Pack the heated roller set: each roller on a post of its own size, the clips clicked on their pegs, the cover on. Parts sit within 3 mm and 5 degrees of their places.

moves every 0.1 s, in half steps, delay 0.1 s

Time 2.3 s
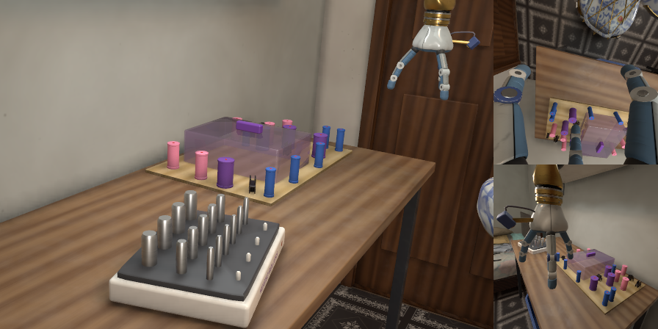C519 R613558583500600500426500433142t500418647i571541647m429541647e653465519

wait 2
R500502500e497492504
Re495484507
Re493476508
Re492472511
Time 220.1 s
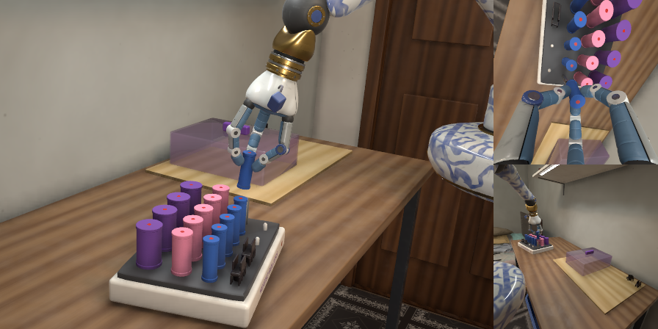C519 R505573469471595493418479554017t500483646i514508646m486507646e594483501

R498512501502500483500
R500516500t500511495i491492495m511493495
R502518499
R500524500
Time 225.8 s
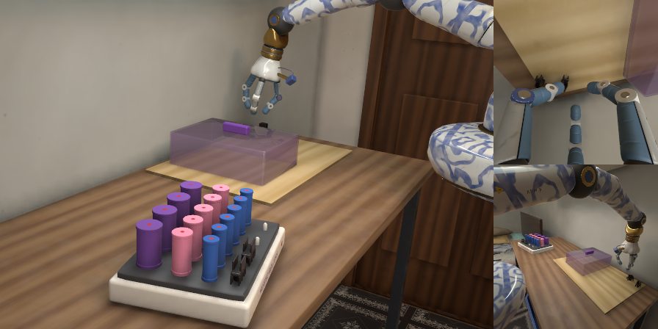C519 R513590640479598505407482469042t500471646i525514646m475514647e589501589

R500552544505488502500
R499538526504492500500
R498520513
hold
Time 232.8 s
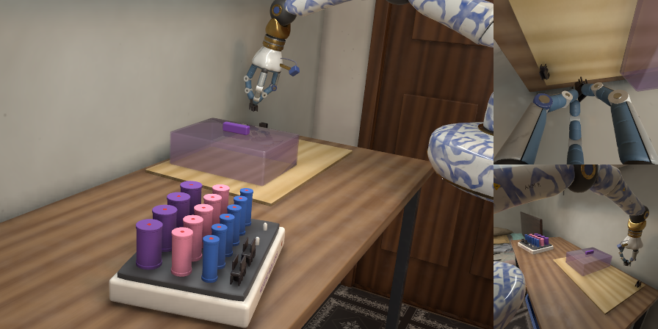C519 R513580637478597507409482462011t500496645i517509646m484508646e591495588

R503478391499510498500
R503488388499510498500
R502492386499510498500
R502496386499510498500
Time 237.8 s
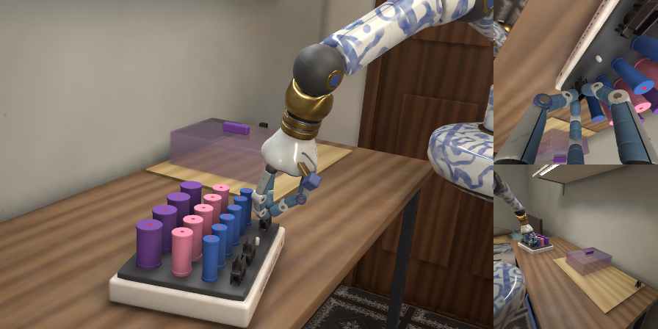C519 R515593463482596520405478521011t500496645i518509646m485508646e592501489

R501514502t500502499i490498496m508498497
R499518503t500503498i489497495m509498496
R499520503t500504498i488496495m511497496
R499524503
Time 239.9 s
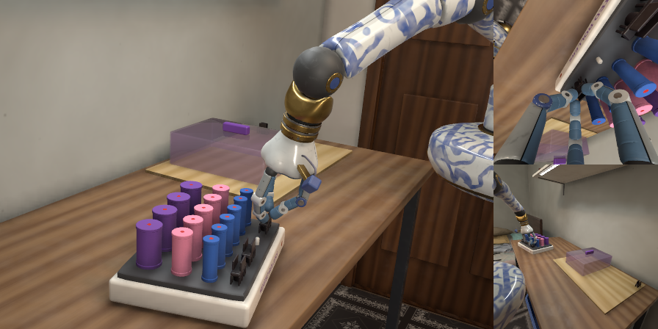C519 R515593463482596520405478521012t500495645i519509646m485508645e592501489

R499494503t500498499i501501499m498501500
R501492502t500497499i501502499m497502500
R500484504t500486500i507506499m492505500
R499474507500502500500t500480501i512510500m489507501
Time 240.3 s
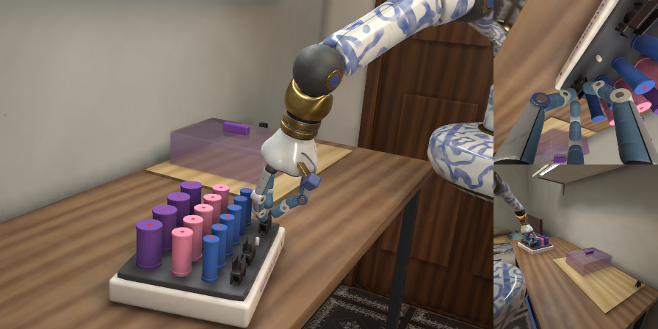C519 R515592464482596520405478521017t500492645i521509646m483509645e592500489

R500458512499512503500i510508500m491506501
R501442518497522504500t500490501i504504501m496503501
R503434533497528502500t500496501i498499501m500501501
R502434552495528503500i496498501
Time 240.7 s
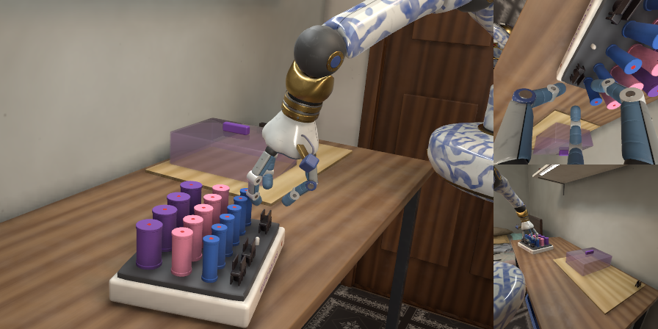C519 R515584466482596520407477528046t500473646i531518646m473515646e594495491

R502446577496528505500i495497500m502499500
R501460596497528504500m501499500
R501480607497528502500
R501494612497528502500
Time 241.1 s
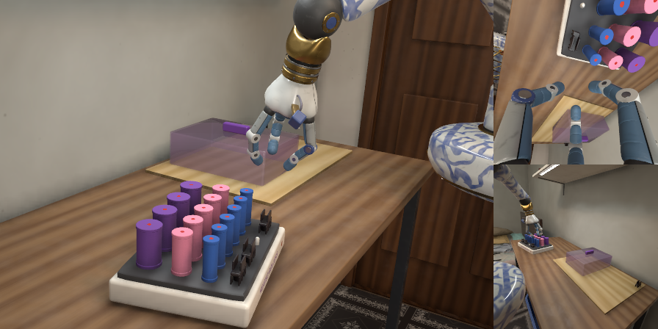C519 R516574478483596521414475545044t500471647i527515647m474515647e597483497

R502502614497528504500
R501506612497528504500i499500500
R501508612497528504500
R501510612496528505500
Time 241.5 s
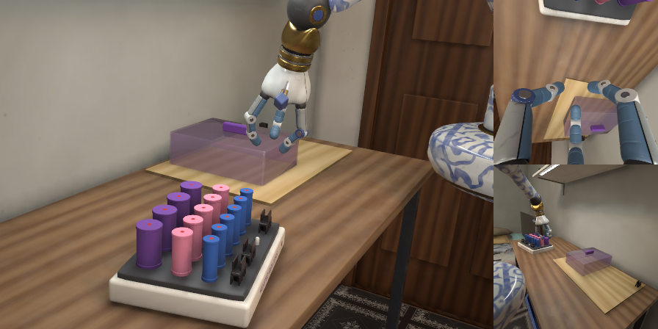C519 R516573504485597521427474564042t500471647i526515647m475514647e597476506

R501510612496528505500
R501508612497528504500
R503508611497528504500
R501508612497528504500
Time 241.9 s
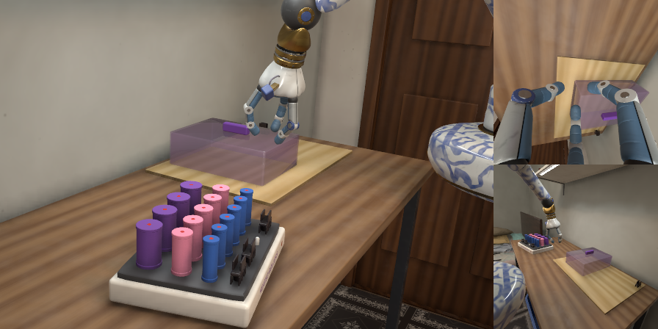C519 R517575527486597521443475578042t500471647i525515647m475514647e596472514

R501510612497526504500
R503510611497526504500
R503510611497528504500
R502508614497528504500
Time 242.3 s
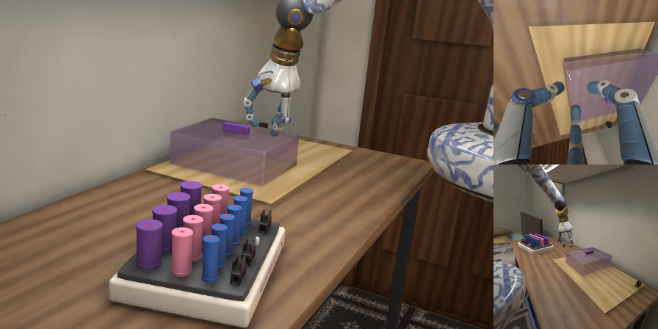C519 R517577547488597522457475587042t500471647i525515647m475514647e593472523

R501508612498528505500
R501510612498528505500
R501510612498528505500
R501508612498526505500
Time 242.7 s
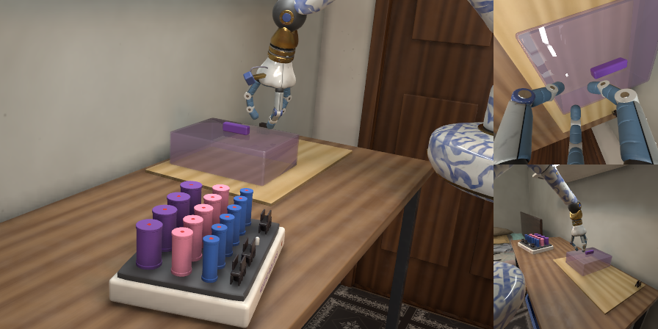C519 R518579574490597523479476595042t500471647i525515647m475514647e589474533

R503508611498526505500
R503508611498528505500
R501510612498528505500
R501508612498528505500
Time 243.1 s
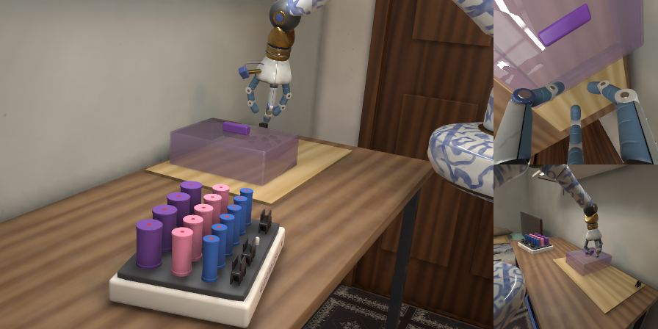C519 R518581597491597523499477597042t500471647i525515647m475514647e584479545

R503508611498526505500
R503510611498526505500
R502514609498528505500
R500518610499528507500
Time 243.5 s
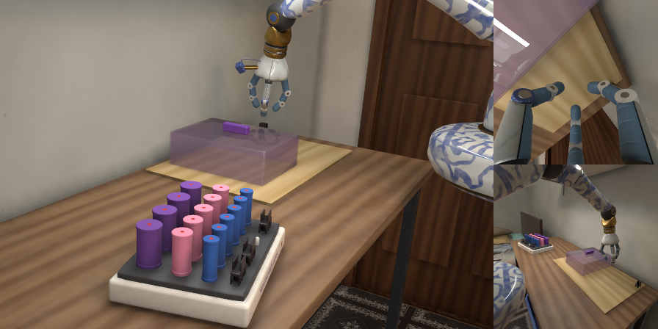C519 R519583620493597523519479596042t500471647i525515647m475514647e581487559

R501526607501526506500
R502534605501526506500
R499542592499528507500
R500546578499526507500
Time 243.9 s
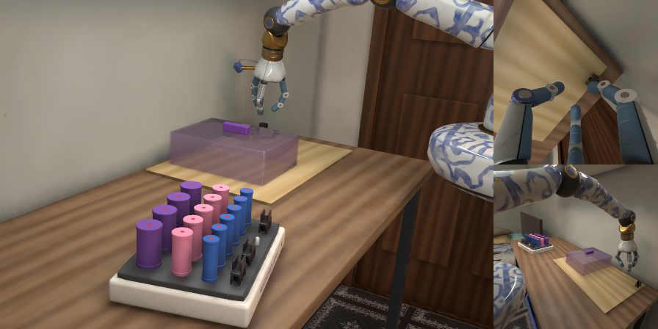C519 R519589643494597524539481590042t500471647i525515647m475514647e579502574

R501542555500520504500
R498534533502516503500
R497518515
hold
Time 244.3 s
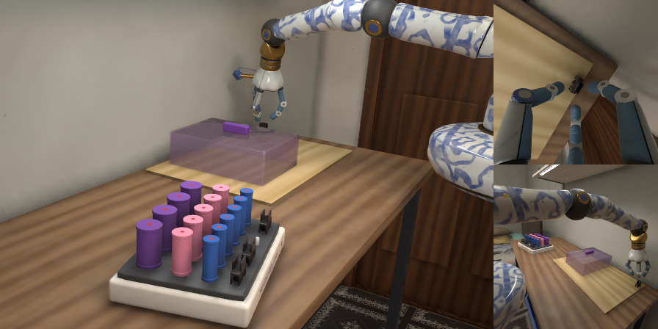C519 R520597655495597524554482583042t500471647i525515647m475514647e581519585

hold
R499500498
hold
hold
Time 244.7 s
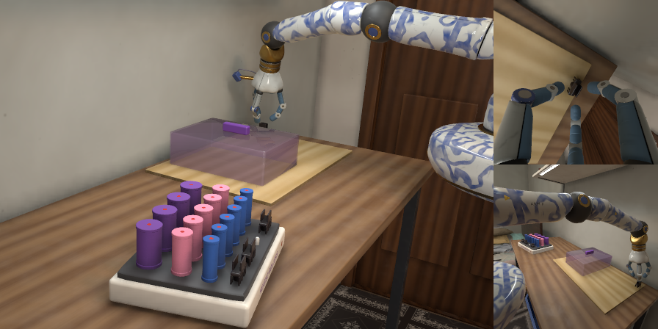C519 R520598656495597524554482582042t500471647i525515647m475514647e581520585

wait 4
R499498498
hold
hold
hold
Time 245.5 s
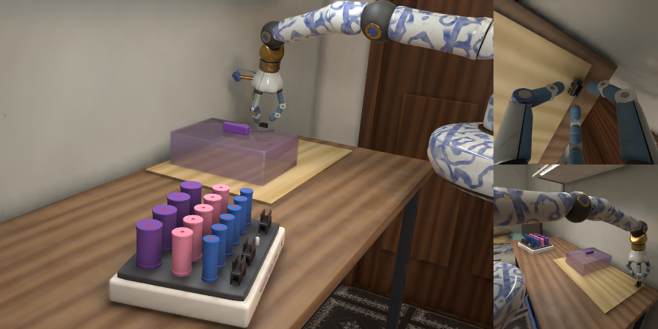C519 R519598655495597524554482582042t500471647i525515647m475514647e581519585

R501514502498502501500t500505500i496497500m505498500
R501526502
R501528502t500505500i496497500m505497500
R500518500t500505500i495497500m505497500
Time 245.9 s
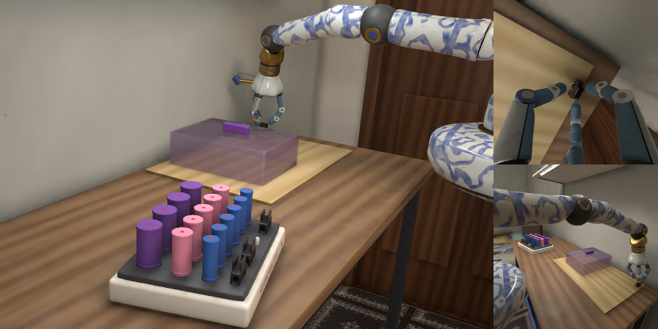C519 R520600656495597524555483582036t500475647i523513647m478513647e581522586

Rt500505500i495498500m505497500
Rt500505500i495498500m505497500
Rt500505500i495497500m505497500
Rt500505500i495497500m505497500
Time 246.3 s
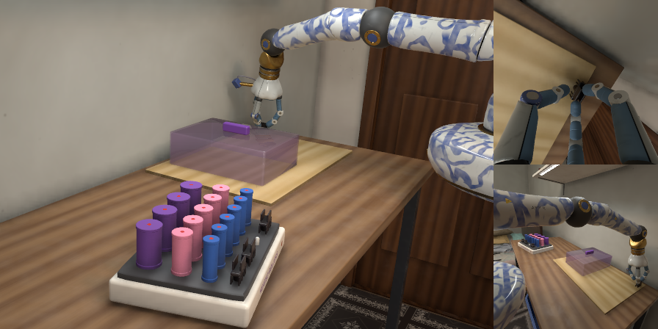C519 R520603656495597524555483582023t500481647i517510647m483510647e581523586

Rt500505500i495497500m506497500
Rt500505500i499500499m501500499
Rt500505500
Rt500505500
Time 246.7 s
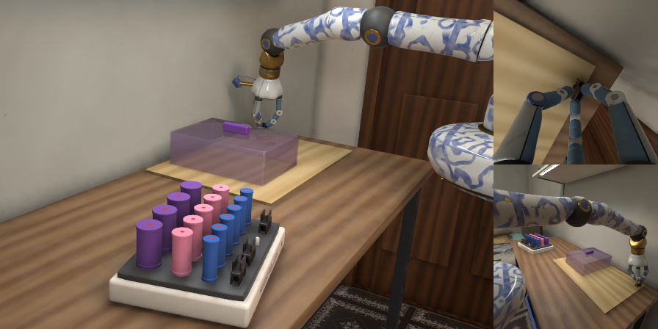C519 R520602656495597524555483582017t500486647i516509648m484508648e581523586

Rt500505500
Rt500505500
Rt500502499m502499499
Rt500503498i494497498m506497498
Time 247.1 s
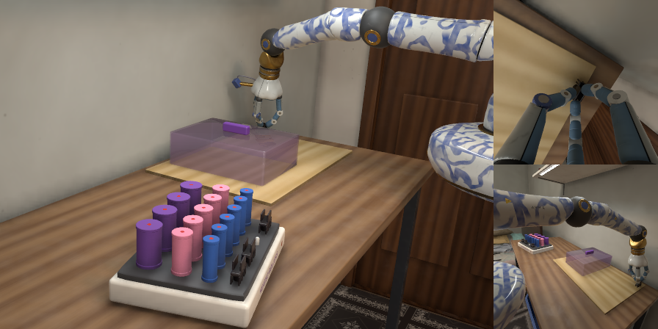C519 R520603656495597524555483582014t500493647i517509647m484509647e581523586

Rt500505496i490495495m511495495
Rt500506496i488494494m512494494
Ri488494494m512495494
Ri491496496
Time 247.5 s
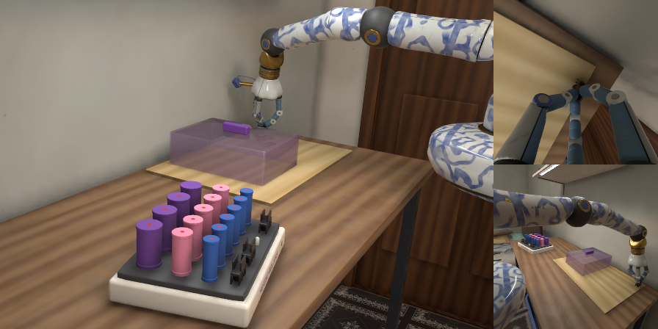C519 R520603656495597524555483582008t500496644i514507645m486507646e581523586

Rt500503498i493497497m508496496
Rt500501499i498499499m503499499
R500500500t500499500i500501500m499500500
Rt500499500i501501500m499501500
R500500500t500498500i502501500m498501500
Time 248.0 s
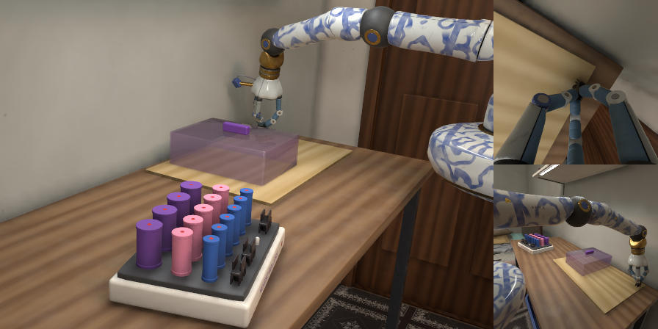C519 R520603656495597524555483582009t500495644i514507645m485507646e581523586

Rt500497500i503502500m498501500
Rt500492501i507504501m495503500
Rt500483501i513508501m490506500
R500500500t500483501i515509501m492505500
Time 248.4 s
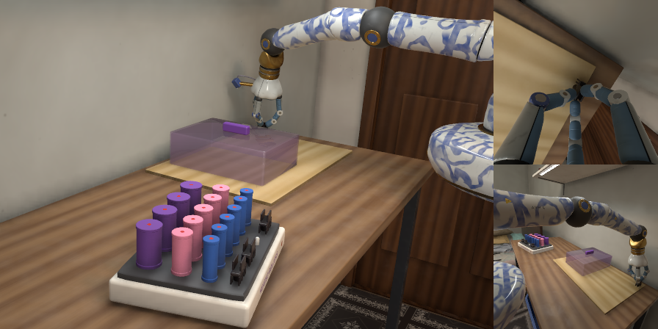C519 R520603656495597524555483582015t500491645i517509645m483509646e581523586

R500504500t500488501i514509501m496503500
R500506500t500494501i507505501m500501500
Ri498500501
Ri494497500
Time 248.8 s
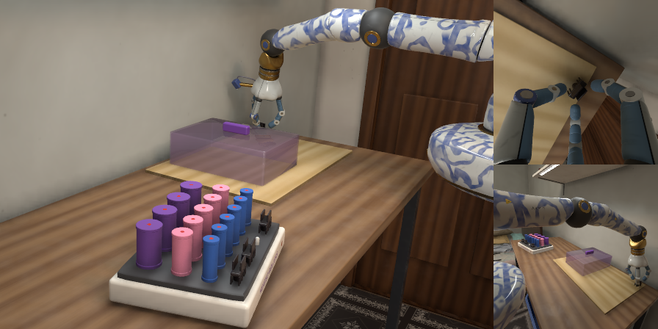C519 R520603656495597524555483582043t500475646i532518646m476513646e581524586

Ri492496500
Ri494496499
Ri496498500
hold
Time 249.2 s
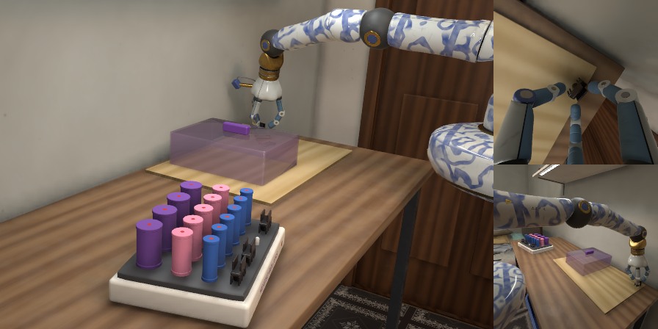C519 R519603656495597524555483582038t500474646i525515647m477513646e581524586

R500500500500504500500
R494500497501516502500
R490502494502526503500
R493502495502520503500
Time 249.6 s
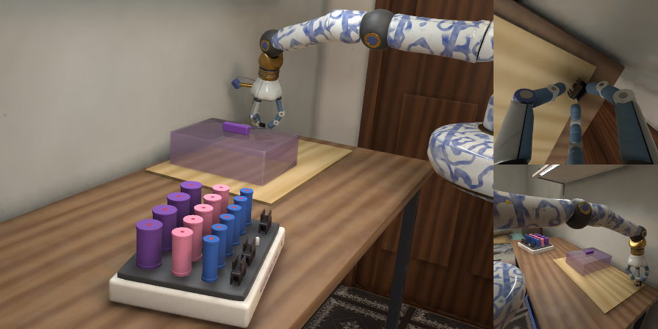C519 R519603656495597524557483580037t500474646i523514647m477513646e581525587

R497500499
hold
hold
hold
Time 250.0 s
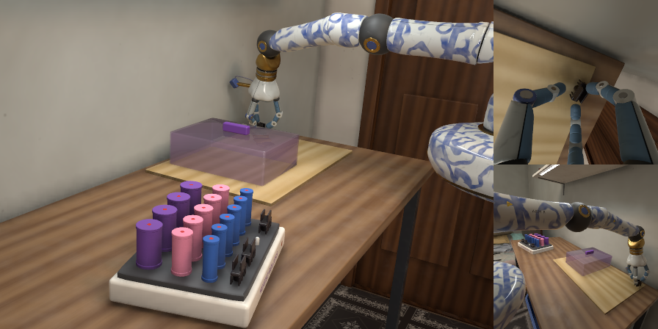C519 R518604655496597525566483573037t500474646i523514647m477513646e581527586

Rt500504500i496497500m503498500
hold
Rt500504500i496497500m503498500
Rt500504500i495497500m504498500
Rt500504500i495497500
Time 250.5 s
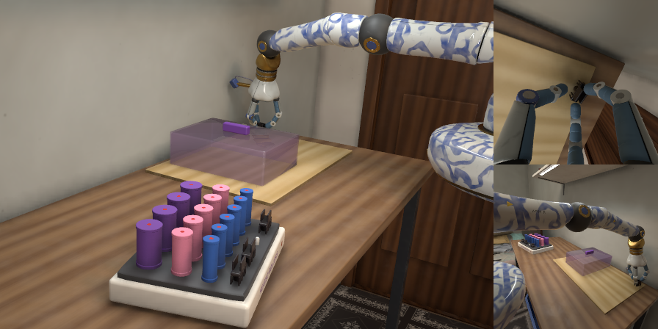C519 R518604655496597525566483573031t500477646i520512647m479512646e581527586

Rt500504500i495497500m504498500
Rt500504500i500500499m500501500
Rt500504500i500501499
Rt500504500m499501500
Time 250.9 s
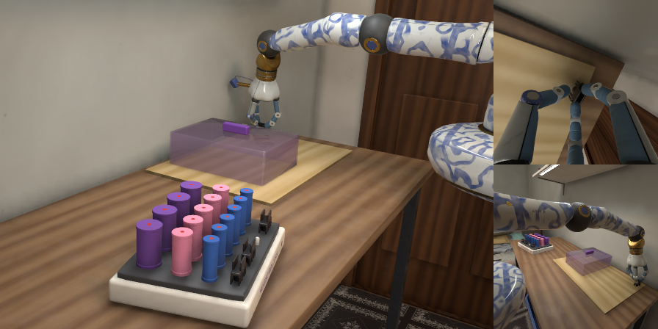C519 R518604655496597526566483573023t500482646i517509647m481510647e581527586

Rt500504500
Rt500504500
Rt500504500
Rt500504500
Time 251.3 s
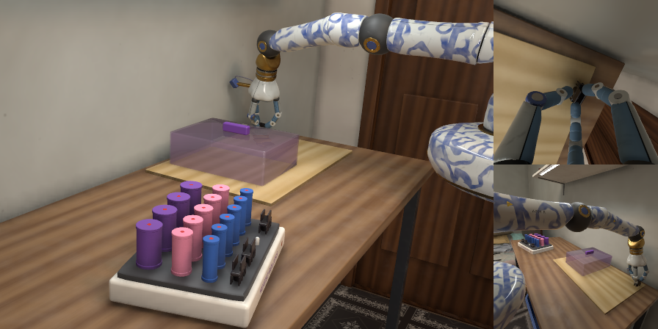C519 R518604655496597525566483573021t500487646i518510647m480511647e581527586

Rt500504500
Rt500504500
Rt500504500
Rt500501500i499500500m501500500
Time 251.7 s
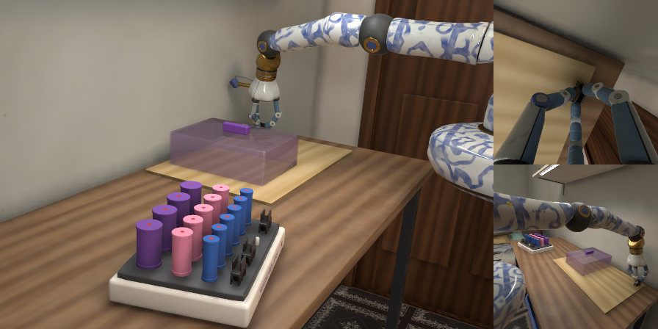C519 R518604655496597525566483573018t500492646i518510647m480511647e581527586

Rt500502498i495497498m505497498
Rt500504497i491495496m509495496
Rt500506496i489494495m511494495
hold
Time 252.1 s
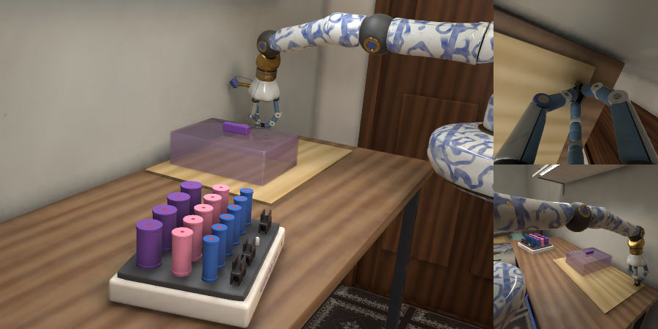C519 R518604655496597525566483573014t500495645i517508646m482510646e581527586

hold
hold
hold
Ri490497496
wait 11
R500486500
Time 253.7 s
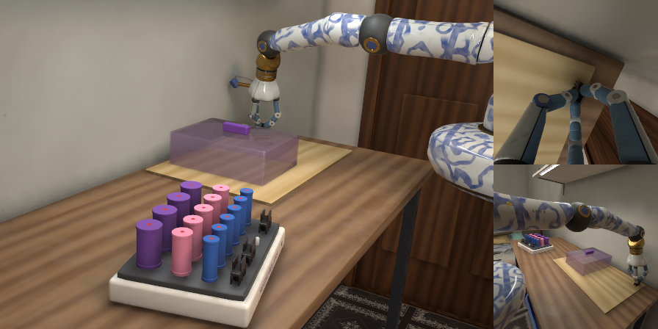C519 R518604655496597525566483573012t500495644i516507646m482509646e581527586

R500468500
R501442497499490498500
R501424490498480497500i490498496
R501416465496476497500
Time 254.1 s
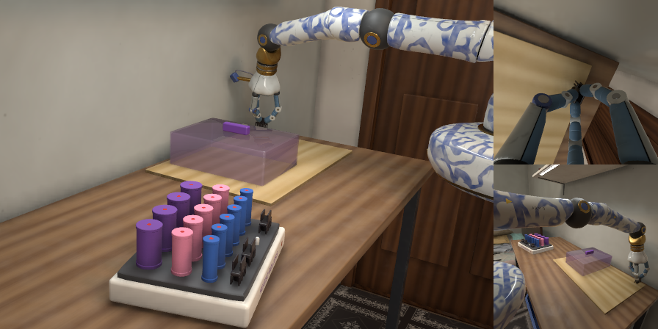C519 R518598655496597525564483575012t500495644i516507646m482509646e581522586

R501424437496474497500
R499440413495474496500m510495495e496400424
R499458400497474495500
R497474394497476495500
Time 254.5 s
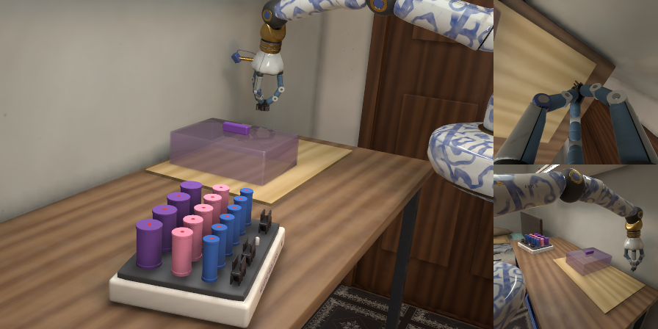C519 R518582643493597522549484586012t500495644i515508646m482509646e580502575

R498484391496476497500
R498488391496474497500
R498490391496474497500
R497490389498474497500
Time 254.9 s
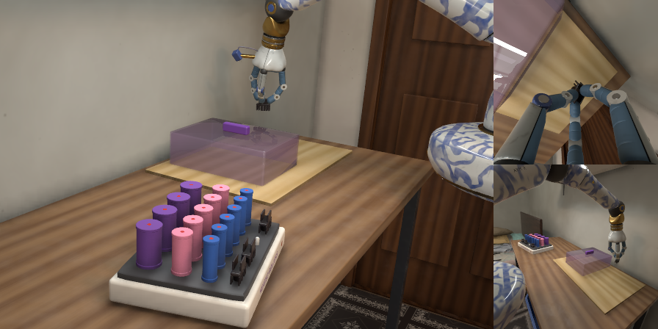C519 R517578621490598519532485594012t500495644i515508646m482509646e582487560

R498490391498474497500
R497492389496474497500m511496495
R498492391496476497500
R498490391498476497500
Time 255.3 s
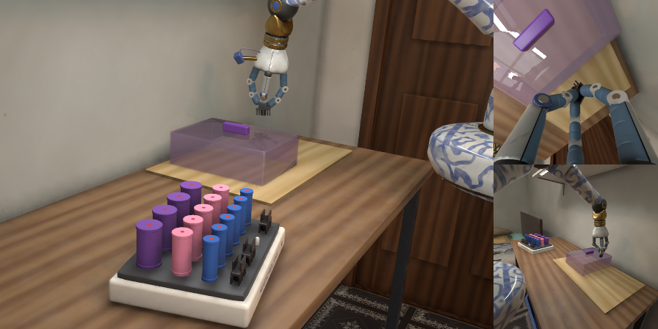C519 R516576598488598516513486598012t500495644i515508646m482509646e585478548

R498490391499474498500
R497490389497474499500
R498490391497474499500
R498490391497474499500
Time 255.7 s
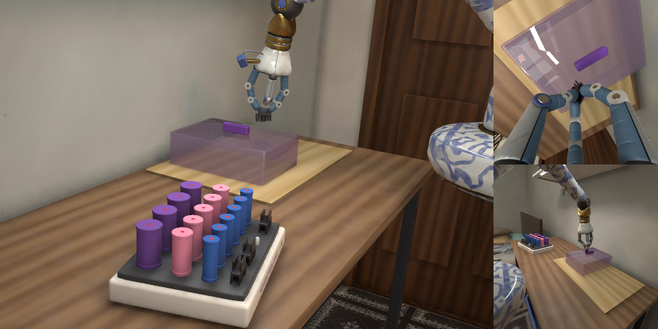C519 R515574575486598513495486599012t500496644i515508646m482509646e590472538

R497490389497474499500
R498492391499474498500
R496490392500474500500
R497490389498474501500
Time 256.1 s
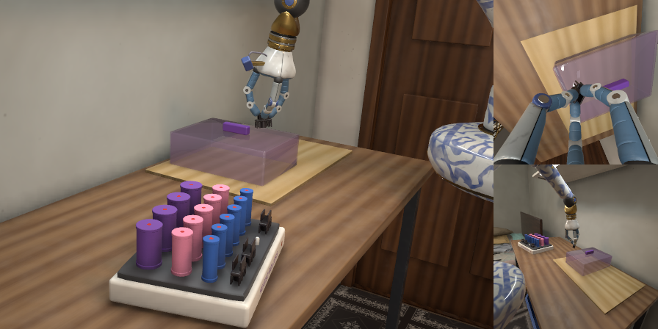C519 R515572555485598509478487597012t500496644i515508646m482509646e594469530

R498490391498474501500
R498490391498474501500
R496490392498474501500
R497490389499474503500
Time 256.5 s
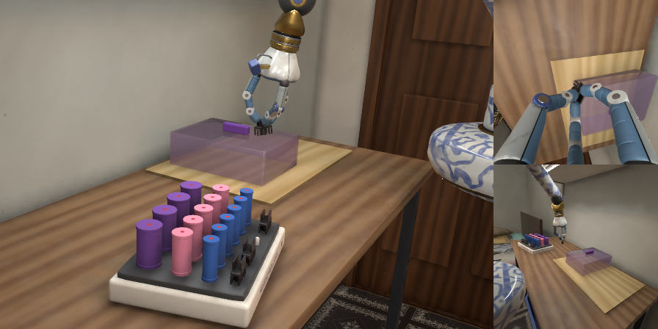C519 R514570529483598506458487590012t500496644i515508646m482509646e596469523

R498490391501474502500
R498490391499474503500
R498490391499474503500
R496490392500474504500
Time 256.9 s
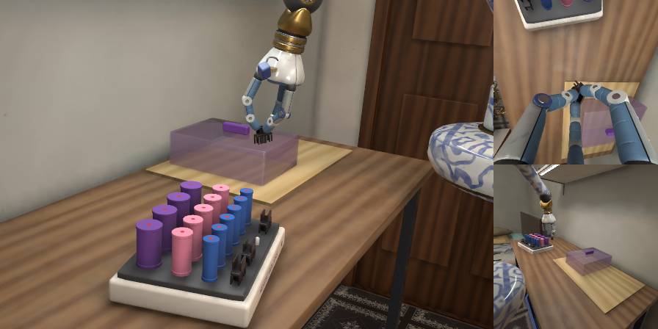C519 R513568506481598502442487581012t500496644i515508646m482509646e598470516

R497490389500474504500t499504498
R497494389499474503500
R498496391502474503500
R498506391502474503500
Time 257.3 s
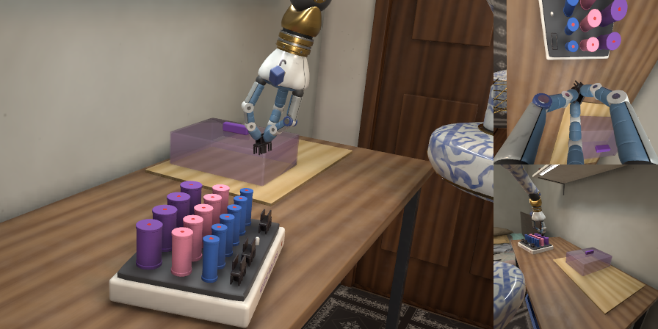C519 R512566485478598499430485570012t500496644i515508646m482509646e598474508

R497518394500474504500
R498540402500474504500t499504498
R497560414501474506500t499504498
R498574435501474506500t499504498
